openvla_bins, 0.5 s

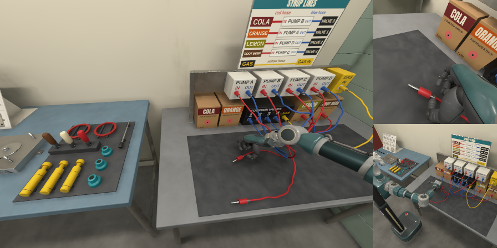R 274 143 644, -20 82 53, -48 -56 68, 17, tips 17 25 107, 17 70 108, 6 44 74, -10 40 66, -22 39 59. Base. Head -6 41. Camera 565, 0 -75 -66

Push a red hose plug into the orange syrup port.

122 144 141 126 129 126 44 128 128 128 128 128 128 128 128 128 128 128 128 128 128 128 128 128 128 128 128
